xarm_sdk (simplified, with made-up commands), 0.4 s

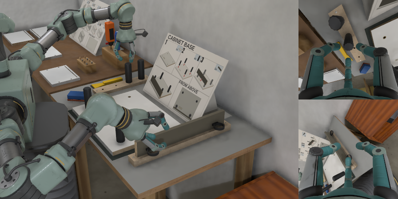R 504 -359 205, 71 28 -64, -60 -24 -77, 46, tips 0 -31 147, 27 15 147, -26 16 147. L 529 439 146, 0 1 -100, 39 -92 0, 46, tips 0 31 147, 27 -16 147, -27 -15 147. Base. Camera 286 -1339 858, 17 87 -47, 98 -20 -3
right.set_servo_cartesian([503.6, -358.9, 204.8, -130.1, 0.0, -68.4])
right.set_gripper_position(274)
right.move_thumb(0.0, -30.7, 146.8)
right.move_index(27.2, 15.1, 146.9)
right.move_middle(-26.5, 15.7, 146.6)
left.set_servo_cartesian([529.0, 439.1, 145.6, -179.7, -0.1, 22.7])
left.set_gripper_position(275)
left.move_thumb(0.0, 31.2, 147.0)
left.move_index(26.6, -15.8, 146.8)
left.move_middle(-26.8, -15.5, 146.6)
base.move(0.0, 0.0, 0.0)

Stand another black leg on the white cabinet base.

right.set_servo_cartesian([503.9, -358.2, 204.6, -130.1, 0.0, -68.4])
right.set_gripper_position(273)
right.move_index(27.0, 14.4, 147.2)
right.move_middle(-26.1, 15.7, 146.6)
left.set_servo_cartesian([529.3, 438.4, 128.2, -179.7, -0.1, 22.7])
left.move_index(26.0, -15.9, 146.8)
left.move_middle(-26.9, -15.4, 146.5)
base.move(0.0, -0.1, 0.0)
